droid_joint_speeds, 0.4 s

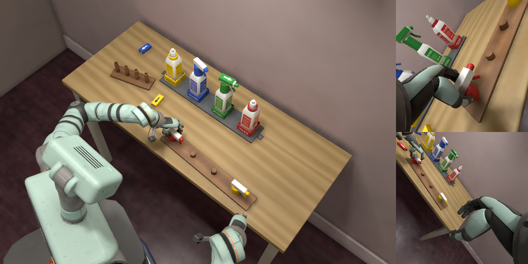R joints 78 101 -31 124 132 -87 48, 429 -258 307, 0 0 -100, 87 50 0, 40, tips 12 13 105, 20 65 106, 6 66 105. L joints 34 57 -18 124 73 -99 70, 499 252 53, 0 0 -100, -99 15 0, 29, tips 13 -19 104, 20 -60 105, 5 -61 105. Torso joints 180. Base. Camera 169 -486 1385, 27 45 -85, 86 -51 0

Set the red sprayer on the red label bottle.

[-0.01, 0.00, 0.00, 0.00, -0.01, 0.01, 0.00, 0.50, 0.000, 0.000, 0.000, 0.000, 0.000, 0.000, 0.000, 0.000, 0.000, 0.59, 0.14, -0.13, -0.02, 0.52, -0.63, 0.80, 0.83, 0.000, 0.000, 0.000, 0.000, 0.000, 0.000, 0.000, 0.000, 0.000, 0.002, 0.000, 0.000, 0.000]
